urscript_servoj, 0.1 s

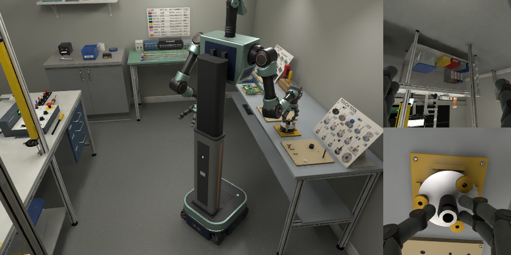R joints -2 15 101 15 -98 -144, 405 -311 943, 1 0 -100, -84 55 -1, 30, tips 0 -24 146, 12 23 147, -12 23 147. L joints -41 7 102 1 -111 84, -28 298 882, -76 10 -65, -14 -99 0, 126, tips 0 75 145, 12 -74 147, -12 -74 147. Torso joints 920. Base. Camera -1295 -959 1964, 61 58 -54, 68 -73 -1
servoj([-0.0419, 0.2566, 1.7698, 0.2577, -1.7138, -2.5112]) # right
rq_move(194) # right
set_thumb([0.000, -0.024, 0.146]) # right
set_index([0.012, 0.023, 0.147]) # right
set_middle([-0.012, 0.023, 0.147]) # right
servoj([-0.7109, 0.1296, 1.7878, 0.0255, -1.9399, 1.4675]) # left
rq_move(0) # left
set_thumb([0.000, 0.075, 0.145]) # left
set_index([0.012, -0.074, 0.147]) # left
set_middle([-0.012, -0.074, 0.147]) # left
set_torso([0.920])
set_base([0.000, 0.000, 0.0000])

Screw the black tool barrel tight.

servoj([-0.0408, 0.2555, 1.7695, 0.2600, -1.7154, -2.9298]) # right
rq_move(208) # right
set_thumb([0.000, -0.018, 0.146]) # right
set_index([0.012, 0.017, 0.147]) # right
set_middle([-0.012, 0.018, 0.147]) # right
